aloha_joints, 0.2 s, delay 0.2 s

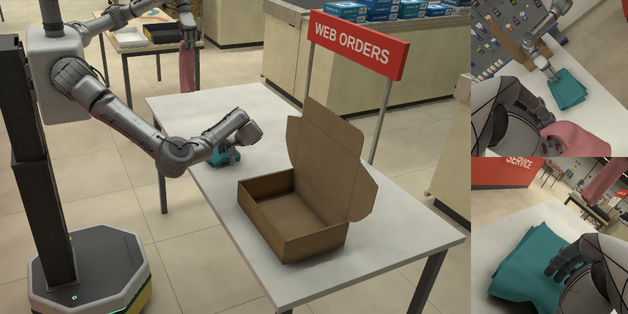R joints 38 49 -36 88 105 -72 -67, 609 -223 832, -2 21 -98, -7 97 21, 67, tips 12 9 134, 25 92 135, 7 92 135, -11 94 132. L joints 65 68 -34 94 117 -90 -44, 622 297 1147, 0 0 -100, -1 100 0, 5, tips 17 -43 134, 24 -64 135, 6 -64 135, -11 -59 131. Torso joints 738. Base. Camera 32 -1514 1696, 37 77 -52, 91 -41 3
[1.132, 1.179, -0.601, 1.648, 2.049, -1.569, -0.770, 0.05, 0.017, -0.043, 0.134, 0.024, -0.064, 0.135, 0.006, -0.064, 0.135, -0.011, -0.059, 0.131, 0.663, 0.847, -0.631, 1.541, 1.829, -1.262, -1.174, 0.65, 0.012, 0.009, 0.134, 0.025, 0.092, 0.135, 0.007, 0.092, 0.135, -0.011, 0.094, 0.132, 0.738, 0.000, 0.000, 0.000]

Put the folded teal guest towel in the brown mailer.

[1.132, 1.179, -0.601, 1.647, 2.048, -1.570, -0.770, 0.00, 0.019, -0.061, 0.127, 0.023, -0.054, 0.132, 0.006, -0.058, 0.133, -0.011, -0.059, 0.131, 0.657, 0.836, -0.635, 1.525, 1.820, -1.257, -1.190, 0.65, 0.012, 0.009, 0.134, 0.025, 0.093, 0.135, 0.007, 0.092, 0.135, -0.011, 0.094, 0.132, 0.738, 0.000, 0.000, 0.000]
